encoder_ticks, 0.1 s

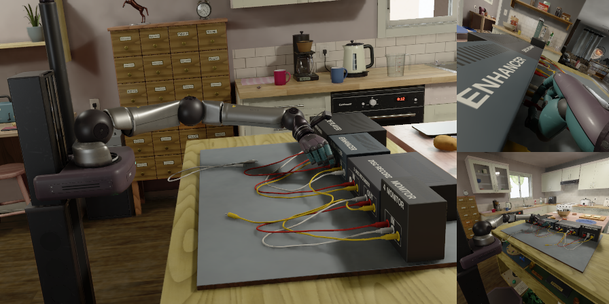R joints -36 92 -83 47 22 61 104, 769 -51 42, 34 -40 -85, -1 -91 42, 0, tips 17 36 106, 19 56 108, 7 45 63, -10 43 56, -22 42 51. Torso joints 706. Base. Camera 419 -1499 547, 3 96 -28, 100 -5 -8
1644,3095,1108,2588,2294,2742,3228,0,17,36,106,19,56,108,7,45,63,-10,43,56,-22,42,51,706,0,0,2048

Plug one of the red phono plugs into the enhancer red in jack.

1661,3096,1106,2554,2292,2756,3233,0,21,56,93,23,36,93,7,45,63,-11,43,55,-21,41,51,706,0,0,2048
